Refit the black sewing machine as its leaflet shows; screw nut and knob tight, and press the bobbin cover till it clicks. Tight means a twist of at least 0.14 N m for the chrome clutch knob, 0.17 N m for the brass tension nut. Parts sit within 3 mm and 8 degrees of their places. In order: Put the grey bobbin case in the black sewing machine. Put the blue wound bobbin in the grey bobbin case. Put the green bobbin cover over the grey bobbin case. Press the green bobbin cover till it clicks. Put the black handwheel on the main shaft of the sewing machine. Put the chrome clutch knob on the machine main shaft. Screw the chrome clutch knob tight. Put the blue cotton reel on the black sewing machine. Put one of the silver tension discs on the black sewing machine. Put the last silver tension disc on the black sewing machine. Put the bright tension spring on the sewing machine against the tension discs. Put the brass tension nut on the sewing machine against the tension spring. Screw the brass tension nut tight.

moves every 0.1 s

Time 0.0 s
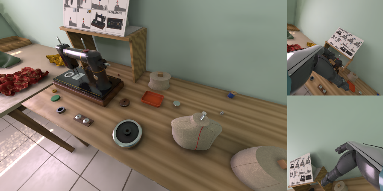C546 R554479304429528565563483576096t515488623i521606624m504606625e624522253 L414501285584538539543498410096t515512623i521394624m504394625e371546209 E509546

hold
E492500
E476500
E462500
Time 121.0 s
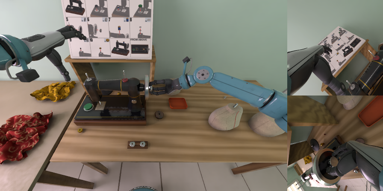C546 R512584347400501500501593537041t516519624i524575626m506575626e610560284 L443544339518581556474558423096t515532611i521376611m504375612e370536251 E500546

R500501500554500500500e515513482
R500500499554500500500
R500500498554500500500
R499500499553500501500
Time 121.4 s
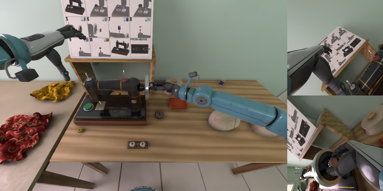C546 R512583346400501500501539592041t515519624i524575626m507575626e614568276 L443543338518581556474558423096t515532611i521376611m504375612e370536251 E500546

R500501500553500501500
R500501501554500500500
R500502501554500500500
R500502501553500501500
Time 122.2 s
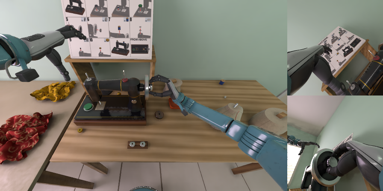C546 R512584346400501501499408539041t515519624i524575626m507575626e592585281 L443544338518581556474558423096t515532611i521376611m504375612e370536251 E500546

R499500500517499500500
hold
hold
hold
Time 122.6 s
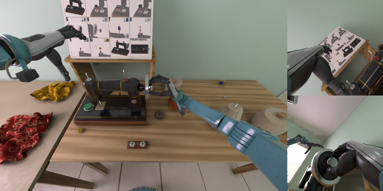C546 R512584346400501500499403525041t515519624i524575626m507575626e588585284 L443544338518581556474558423096t515532611i521376611m504375612e370536251 E500546

hold
R500500501499500501500t500501500i500497500m500498500
R500500501498500501500t500505500i500493500m500494500
R500500500498500500500
Rt499500500i500494500m500494500
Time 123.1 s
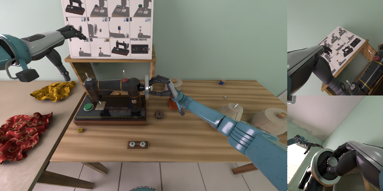C546 R512584346400501500499404527034t515521625i524570626m507570626e588585283 L443544338518581556474558423096t515532611i521376611m504375612e370536251 E500546

R500500500499500500500t500504499i499497499m500499499
R500500500495500500500t501512498i499495498m500496498
R500500500477501500500t502519496i499493498m499494497
R501499501458501500500t502519496i499492498
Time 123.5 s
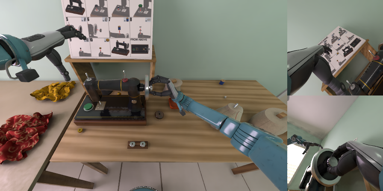C546 R512584346400501500499408540031t515522624i524568625m507568625e592585281 L443544338518581556474558423096t515532611i521376611m504375612e370536251 E500546

R501499500448500500500t502521495i499490498m499492498
R501499500446500501500t503522494i498489497m500492497
R501499500446501501500
R501499500446501500500
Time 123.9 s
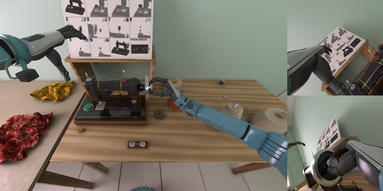C546 R512584346400500500500462592030t514522624i524567625m506567625e606582273 L443544338518581556474559423096t515532611i521376611m504375612e370536251 E500546

R501499500446500500500
R501499500447500500500
R500499500449500500500e512456517
R501499501450501500500
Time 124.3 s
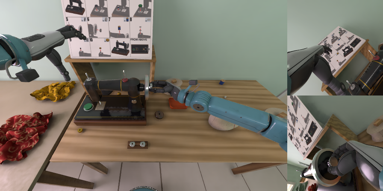C546 R512584346400500500500528596030t514523624i524568625m506568625e613569276 L443544338518581556474559423096t515532611i521376611m504375612e370536251 E500546

R501499501449501499500
R501499501448500499500
R501499501447500500500e486482519
R501499501447500501500
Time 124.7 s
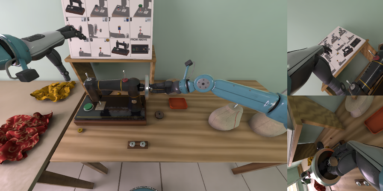C546 R512585346400501501501591542030t514523624i524568625m506568625e611557283 L443544338518581556474558423096t515532611i521376611m504375612e370536251 E500546

R501499501447500500500
R501499502447500500500
R501499502447500500500
R501499502447500500500e459497523
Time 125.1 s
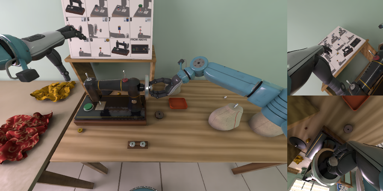C546 R512584346400501500501594467030t515524624i524569625m506568625e599555293 L443544338518581556474558423096t515532611i521376611m504375612e370536251 E500546

R501499502448500500500
R501499502450501500500
R501499501464501500500t504519495i498487497m500490497
R501500501483500501500
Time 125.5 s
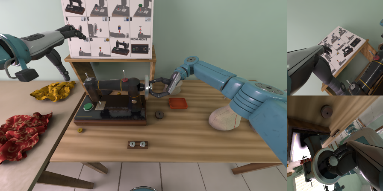C546 R512584346400501500501556417030t515524624i524569626m506569625e581556300 L443543338518581556474558423096t515532611i521376611m504375612e370536251 E500546

hold
R501500501500501500500
Rt500519495m499491497
hold
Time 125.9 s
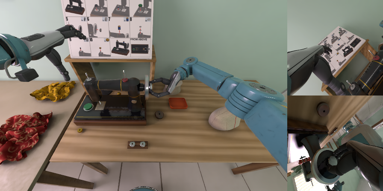C546 R512584346400501500501549413030t518524624i524570626m507568625e579557300 L443543338518581556474558423096t515532611i521376611m504375612e370536251 E500546

Rt499513497i499490498m500494498
R500501501t500504499i500497499m500498499
R500501502502500500500t500499500i500501500m501500500
R500501502503500500500t500499500i500501500m500501500
R500501501507501500500t500498500i500502500m500502500
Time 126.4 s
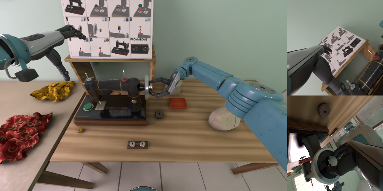C546 R512584346400501500501552414034t517523624i524572626m507570625e578557300 L443543338518581556474559423096t515532611i521376611m504375612e370536251 E500546

R500501501522501500500t500497500i500502500m500502500
R500501501538500500500t500496500i499503500m500503500
R501500500548500500500t500498500m500503500
R501500500552500500500m500502499
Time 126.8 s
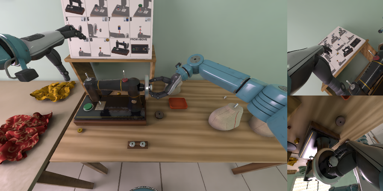C546 R512584346400500500500589454040t517519624i523575626m506574625e593556295 L443543338518581556474559423096t515532611i521376611m504375612e370536251 E500546

R501500500553500499500i500501500
R500500500554500499500t499499500m500501500
R500501500554500500500t498499500i501500499
R500501500554500500500
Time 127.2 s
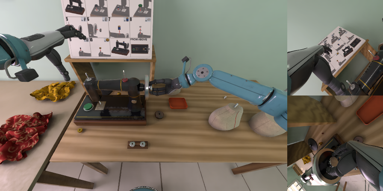C546 R512584346400501500501595531041t516519624i524575625m506575625e608558286 L443543338518581556474559423096t515532611i521376611m504375612e370536251 E500546

R500501500553500500500
R500500500553500500500i500499500
R501500500554500500500
R500500499554499501500
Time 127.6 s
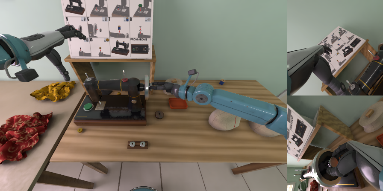C546 R512584346400501500501546589041t515519624i524575625m506575625e614565278 L443543338518581556474558423096t515532611i521376611m504375612e370536251 E500546

R500500499553499501500
R500501501553500500500
R501502502554501500500
R500502501554501501500
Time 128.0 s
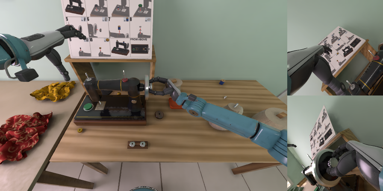C546 R512583346400501500499470595041t515519624i524574625m506575625e609579273 L443543338518581556474558423096t515532611i521376611m504375612e370536251 E500546

R500502501553500501500
R500501501553500501500
R500500501553500500500
R499500500552500500500
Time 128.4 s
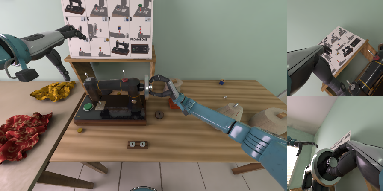C546 R512584346400501501499412547041t515519624i524574625m506575625e596585278 L443543338518581556474558423096t515532611i521376611m504375612e370536251 E500546

R499501500536499500500
R499500500515499500500
hold
hold
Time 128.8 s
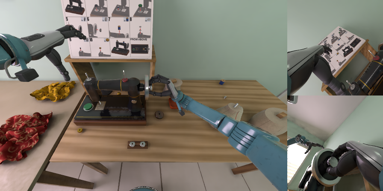C546 R512584346400501500499403525041t515519624i524574625m506575625e588585283 L443543338518581556474559423096t515532611i521376611m504375612e370536251 E500546

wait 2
Rt500501500i500499500m500498500
R501500501499500501500t500507500i500493500m500493500
R500500501498500501500t500511500i500489500m500488500
R500500500498500500500t500502500i499500500m500499500
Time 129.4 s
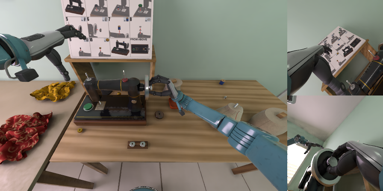C546 R512584346400500500500404527035t516521624i524570625m506571625e588585283 L443543338518581556474558423096t515532611i521376611m504375612e370536251 E500546

Rt500512497i499498499m500498498
R499500500495500500500t502525493i498492497m499493496
R500499501477500500500t503532489i499487496m499487495
R501498501458501500500
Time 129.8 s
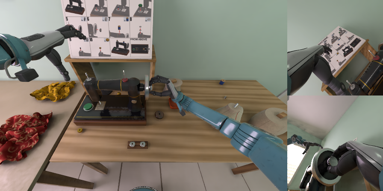C546 R512584346400501500499408540030t516524624i524569625m506568624e592586281 L443543338518581556474558423096t515532611i521376611m504375612e370536251 E500546

R501498501448501500500t503533488i498484495m500486495
R501498501446501501500i498485496
R501499501446501501500
R501499501446500501500
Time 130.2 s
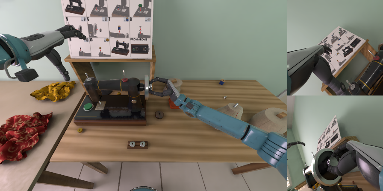C546 R512584346400501500500461592029t514524624i524567625m506568624e606583273 L443543338518581556474559423096t515532611i521376611m504375612e370536251 E500546

R501499501446500500500
R500499501446500500500
R500499501449501500500e512455517
R501499501452501499500t507533488i497486496e506455518
